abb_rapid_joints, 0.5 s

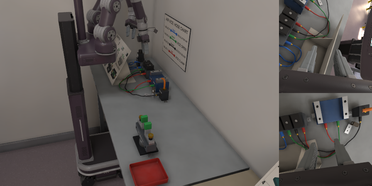R joints -31 20 18 117 -22 24 -129, 365 -43 271, 12 -11 -99, 1 -99 11, 42. L joints 24 38 -8 127 -149 -60 -117, 319 193 312, -27 -61 -75, -86 -20 47, 42. Torso joints 897. Base. Camera -149 -1528 897, 26 81 -53, 96 -30 2
T_ROB_R: MoveAbsJ [-31.5,20.1,17.8,117.2,-22.3,23.9,-128.8], vmax, fine, tool0;
T_ROB_R: g_MoveTo 42.3;
T_ROB_L: MoveAbsJ [23.7,38.3,-8.4,126.9,-148.8,-60.2,-117.4], vmax, fine, tool0;
T_ROB_L: g_MoveTo 42.3;
Set_torso [897.1];
Set_base [0.0,0.0,0.0];

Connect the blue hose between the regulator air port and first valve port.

T_ROB_R: MoveAbsJ [-27.8,16.2,19.9,122.2,-26.1,20.9,-128.5], vmax, fine, tool0;
T_ROB_L: MoveAbsJ [22.2,40.1,-7.4,126.0,-153.9,-62.6,-121.8], vmax, fine, tool0;
